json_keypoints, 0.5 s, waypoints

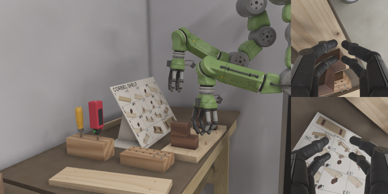R 458 -132 221, 14 2 -99, -17 99 0, 39, tips 18 -28 147, 18 27 147, -18 27 147, -18 -27 147. L 350 152 87, 7 7 -99, -59 81 1, 7, tips 18 11 146, 18 -12 147, -18 -11 146, -18 11 146. Base. Camera 480 1224 420, 9 -98 -17, -100 -9 -4
{"right": {"points": [441.6, -134.6, 339.3, 463.4, -161.1, 220.6, 453.4, -103.1, 220.4], "thumb": [18.4, -27.5, 146.7], "index": [18.4, 27.4, 146.5], "middle": [-18.4, 26.9, 146.6], "ring": [-18.4, -27.4, 146.8]}, "left": {"points": [341.4, 143.8, 206.1, 342.2, 163.0, 86.9, 357.9, 141.7, 86.5], "thumb": [17.8, 10.7, 145.6], "index": [18.4, -11.8, 146.7], "middle": [-18.4, -11.1, 146.1], "ring": [-18.4, 11.5, 146.2]}, "base": [0.0, 0.0, 0.000]}

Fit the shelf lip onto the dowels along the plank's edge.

{"right": {"points": [441.6, -134.7, 339.0, 463.5, -161.5, 220.4, 453.5, -103.0, 220.1], "thumb": [18.4, -27.1, 146.3], "index": [18.4, 27.5, 147.0], "middle": [-18.4, 27.2, 146.9], "ring": [-18.4, -27.7, 147.0]}, "left": {"points": [395.4, 175.2, 276.6, 379.7, 217.0, 163.7, 400.3, 187.9, 156.0], "thumb": [18.7, 15.4, 146.0], "index": [18.4, -16.8, 146.8], "middle": [-18.4, -16.1, 146.2], "ring": [-18.4, 16.8, 146.3]}, "base": [-0.2, 0.0, 0.000]}
